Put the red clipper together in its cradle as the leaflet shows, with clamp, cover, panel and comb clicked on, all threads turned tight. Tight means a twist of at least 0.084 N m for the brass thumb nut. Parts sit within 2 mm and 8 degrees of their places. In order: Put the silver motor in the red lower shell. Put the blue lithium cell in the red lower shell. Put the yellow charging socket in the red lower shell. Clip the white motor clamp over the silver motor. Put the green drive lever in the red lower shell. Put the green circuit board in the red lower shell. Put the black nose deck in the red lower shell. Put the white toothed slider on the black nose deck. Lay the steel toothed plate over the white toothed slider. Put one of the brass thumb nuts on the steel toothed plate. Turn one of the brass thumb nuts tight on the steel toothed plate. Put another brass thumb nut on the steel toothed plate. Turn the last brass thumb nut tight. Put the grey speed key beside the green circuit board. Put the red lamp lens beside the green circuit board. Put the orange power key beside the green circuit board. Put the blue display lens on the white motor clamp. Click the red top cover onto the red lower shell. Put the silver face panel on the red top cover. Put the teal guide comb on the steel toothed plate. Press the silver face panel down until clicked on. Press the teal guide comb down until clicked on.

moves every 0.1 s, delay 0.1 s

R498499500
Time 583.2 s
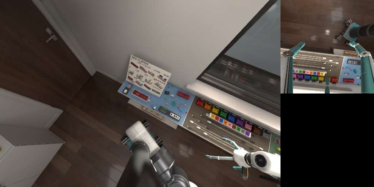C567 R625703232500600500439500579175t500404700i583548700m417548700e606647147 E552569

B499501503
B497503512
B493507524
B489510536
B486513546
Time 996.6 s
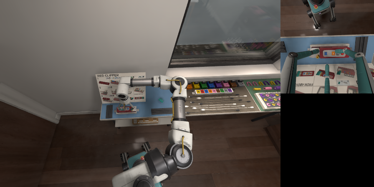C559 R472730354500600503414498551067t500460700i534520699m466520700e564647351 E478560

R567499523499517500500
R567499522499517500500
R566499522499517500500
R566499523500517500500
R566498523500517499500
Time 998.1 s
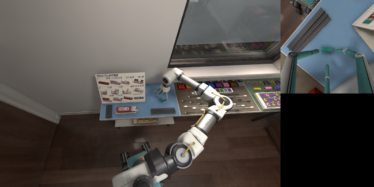C559 R547738381500600500470500595067t500460700i534520699m465520700e612653322 E478560

hold
hold
hold
hold
R500506498
R500512499
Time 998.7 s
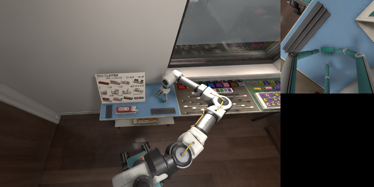C559 R548742382500600500473500596067t500460700i534520699m465520700e612654322 E478560

R500516499
R500514499
hold
hold
R499500499
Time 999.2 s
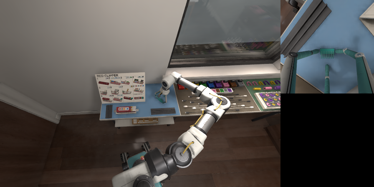C559 R548748382500600500472500596067t500460700i534520699m465520699e611655322 E478560

hold
hold
Rt500505500i496498500m505498500
hold
Rt500505500
Rt500504500i496498500m504498500
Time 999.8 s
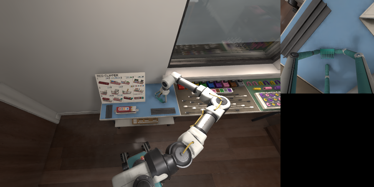C559 R548748382500600500473500596060t500465700i532518699m468518699e611655322 E478560

Rt500504499m504498499
Rt500506499i493495499m507496499
R500498498t500505499
R500497498t500506499i492494499m505497499
R500494499
R499490499i493493499
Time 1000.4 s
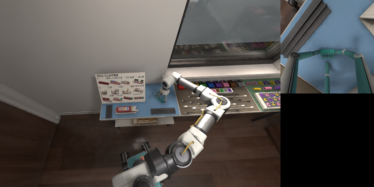C559 R548748382500600500472500596052t500467699i529519699m475514698e611655322 E478560

R499487499i495492498
R499486499
R500489499
R499493499
hold
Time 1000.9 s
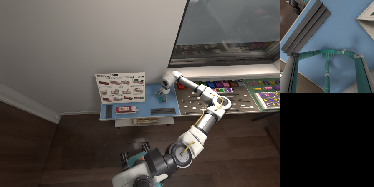C559 R548744382500600500473500596051t500467699i529519699m477513698e612654322 E478560

hold
hold
R499481498500504500500
R497466497500508500500e503492497
R489461493500511501500e501489499
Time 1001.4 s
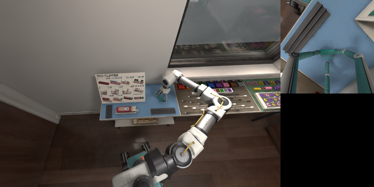C559 R548740382500600500475500597051t500467699i529519699m477513698e612654321 E478560

R478468488500513500500i495491499
R466481484500514500500
R457490480500514500500
R452495478500514500500
R450497476500514500500
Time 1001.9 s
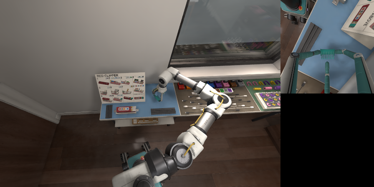C559 R536730376500600500494500600051t500467699i530518700m477513698e609650324 E478560

R449499476499515501500
R449499476499515501500e476497521
R449499476500515501500e472495522
R449498475500514501500
R449499475500514501500
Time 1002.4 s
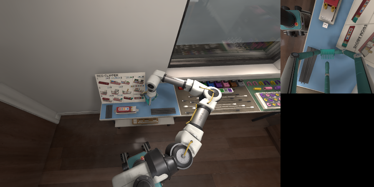C559 R514730366499600500516500599051t500467699i530518700m477513698e599648334 E478560

R450499475500514501500
R450499476500514501500
R451500477499514500500
R457503480499512500500e465499517
R466507484500510501500
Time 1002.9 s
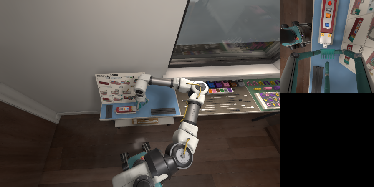C559 R493730357499600500536501593051t500467699i530518700m477513698e583648344 E478560

R479513489
R491517494500503501500
R497514497
hold
hold
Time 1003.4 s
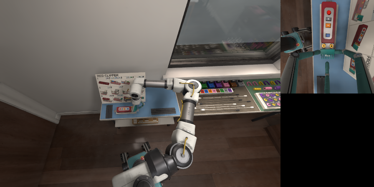C559 R487736353498600499543501590051t500467699i530518700m477513698e575649347 E478560

hold
hold
R499499499500502499500
R499500498500505499500
R499501498
R500503498
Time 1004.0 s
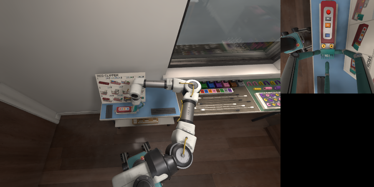C559 R487736353499600499546501589051t500467699i530518700m477513698e575650348 E478560

R500503498
R500503498
R500502499
R500501499
hold
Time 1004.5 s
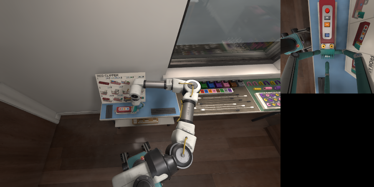C559 R487738353499600499547501588051t500467699i530518700m477513698e575650348 E478560

R499500499
hold
hold
hold
hold
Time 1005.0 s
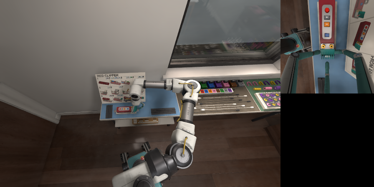C559 R487738353499600499547501588051t500467699i530518700m477513698e575651348 E478560

Rt500504499i495494498
Rt500501500i498498500
Rt500499500i501500500
Rt500499500i501501500m499501500
Rt500498500i502501500m498501500
Rt500498500i502501500m497502500
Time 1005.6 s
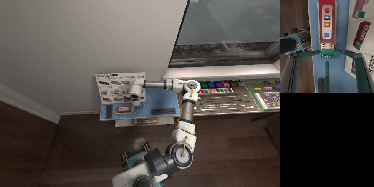C559 R487738353499600499547501588053t500465699i531519700m477513698e575650348 E478560

Rt500495500i505502500m493504500
Rt500495500m490506501
Ri502501500
Rm495503501
Rt500497500i501500500m496502501
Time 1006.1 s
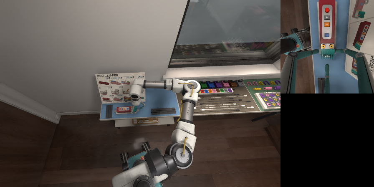C559 R487738353499600499547501588068t500459699i536521699m467519699e575650348 E478560

R500498498i502501500
R500496498
R500493499m499501500
R499488499
R499478499
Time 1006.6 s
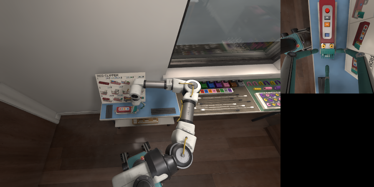C559 R487737353499600499547501588074t500457699i537522699m463521700e575650348 E478560

R500469499
R500474499
R500485498
hold
hold
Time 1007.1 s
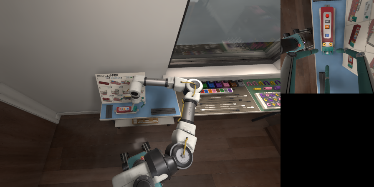C559 R487729353499600499547501588074t500457699i537522699m463522700e576647347 E478560

hold
Rt500506502i498499502m502499501
Rt500534506i489495507m510494507
Rt500569501i473489512m524485512
Rt500594484i464486510m532480511
Rt500584471i472489505
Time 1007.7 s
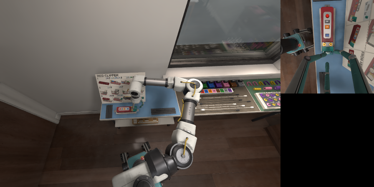C559 R487729353499600499547501588032t500524702i516514712m481510712e576647347 E478560

Ri484494501m514491501
Rt500521486i493497500m507496500
Rt500502499i496498499m504499499
Rt500483510i498496490m503500490
Rt500455521i503497467m504500467
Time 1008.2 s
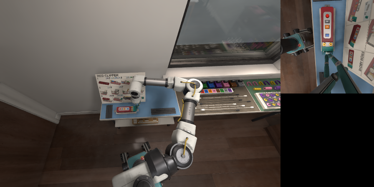C559 R487729353499600499547501588045t500573678i501508713m496499713e576647347 E478560

Rt500438520i510499444m490509443
Rt500450512i514502444m490510446
Rt500469503i512502464m485512469
Rt500475507m497507485
Rt500491501i502501496m496503496
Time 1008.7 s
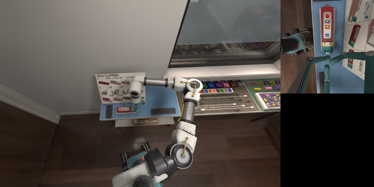C559 R487729353499600499547501588009t500503700i513508647m488506648e576647347 E478560

Rm498502498
R491499499498500501500
R477500500493500504500e486504505
R463501501488500506500
R456502502486500507500
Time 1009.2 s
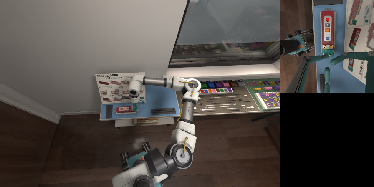C559 R482729353496600495546506588009t500500700i513508646m486508646e574647348 E478560

R456503501485500508500
R458506500485500508500
R468509500488500507500
R481512500493500504500
R492512499
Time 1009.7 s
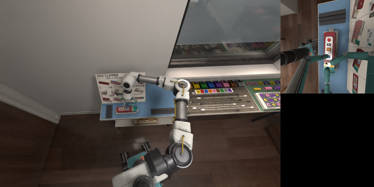C559 R465732352487596474545529585009t500500700i513508646m486508646e562654351 E478560

R498510498
R499508499
R500508499
R500508499
R500511499
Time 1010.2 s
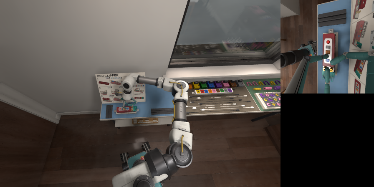C559 R464735353485595473544531584009t500500700i513508646m486508646e561658352 E478560

R500513499
R500516499
R500517499t500500501
hold
Rt500501502
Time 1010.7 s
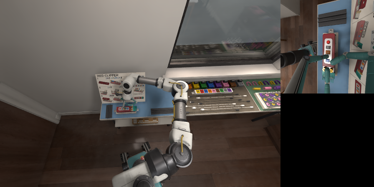C559 R463736354484595473544532584009t500500698i513508646m486508646e560659353 E478560

hold
hold
R503503500501498499500
R508491500501494498500t500500503
R520487500501490498500e514490497
R532486500501486499500e522489495
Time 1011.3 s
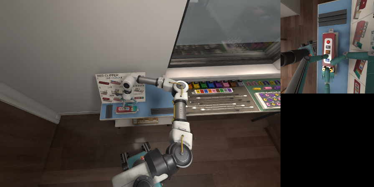C559 R464735353486595472542531585009t500499701i513508646m486508646e561658352 E478560

R541490500501484500500t500500499
R543499501500484500500
R531507501499488500500
R517512500t500500499
R505512499
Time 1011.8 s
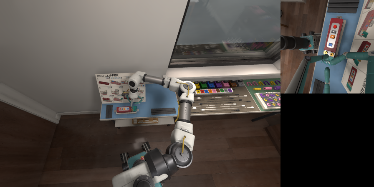C559 R481733354492595470523531592009t500500700i513508646m486508646e571656349 E478560

R501510499500499499500
R499509498
R499508498
R499510498
R500512499
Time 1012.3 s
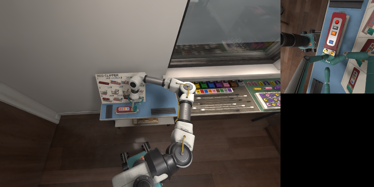C559 R481737354493595470521531593009t500500699i513508646m486508646e571658349 E478560

R501515499t500500501
R501517500
hold
Rt500500502
hold
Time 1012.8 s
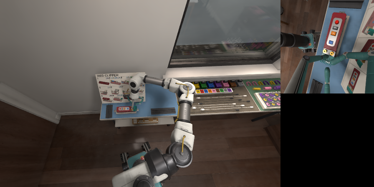C559 R481738355492595470521531593009t500499699i513508646m486508646e570659351 E478560

hold
R501502498t500501502
R501488497502498500500
R500478490505488502500t500501502
R499471480509475505500t500501501e507483498
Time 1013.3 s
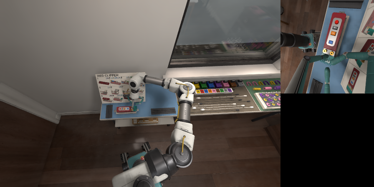C559 R481737354493595470521531593009t500500700i513508646m486508646e571658350 E478560

R498473468512461507500t500500499e504482499
R496481459514452508500e503485499
R496488453515447507500e498489500
R495491449515446505500e492490502
R496494447514446502500e484490505
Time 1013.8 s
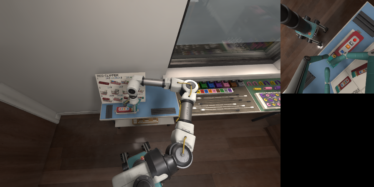C559 R481728342496599484466514593009t500500700i513508646m486508646e572651349 E478560

R496495450513449500500e478489506
R497497465509464499500
hold
R500499493501494500500
hold
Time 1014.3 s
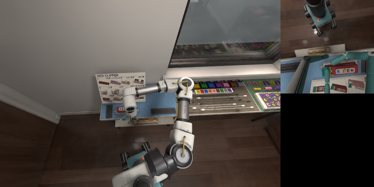C559 R480726326500600500416500555009t500500700i513508646m486508646e564647352 E478560

hold
hold
Rt500495501i502501505m499501505
Rt500472507i513507528m487507528
Rt500447508i539522549m461522549
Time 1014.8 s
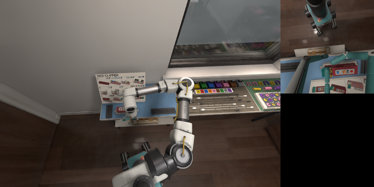C559 R480726326500600500416500554019t500492702i517510655m483510655e564647351 E478560

Rt500423501i556532546m444532545
Ri548528525m452528524
Rt500461492
Rt500482494i512507500m489507500
Ri508504499m492504499
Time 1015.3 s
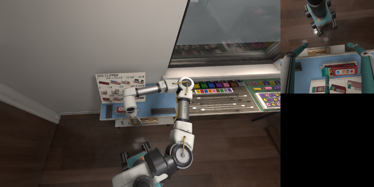C559 R480726326500600500416500555168t500408701i578545700m422545700e564647351 E478560

Rt500495499m494503500
hold
R499490497
R499474493
R499459490
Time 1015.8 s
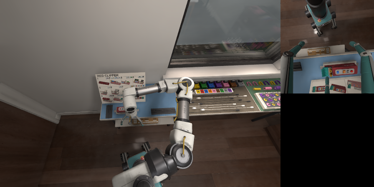C559 R480723325500600500416500555175t500403700i583548699m416548700e564646351 E478560

R500451488
R500458490
R500474494
hold
hold
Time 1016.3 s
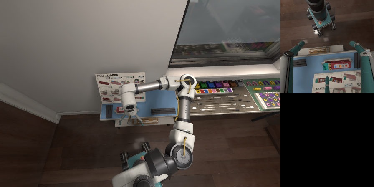C559 R480709322500600500416500555175t500403700i583548699m416548700e564639351 E478560

hold
R499499498
hold
hold
hold
R500499499
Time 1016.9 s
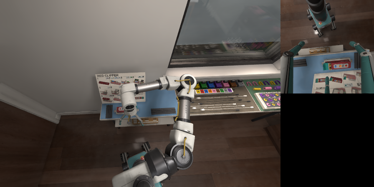C559 R480709322500600500416500555175t500403700i583548699m416548700e563639351 E478560

hold
hold
hold
hold
hold
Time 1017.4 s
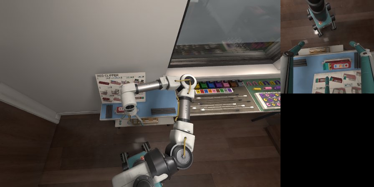C559 R480709322500600500416500555175t500403700i583548699m416548700e564639351 E478560

done
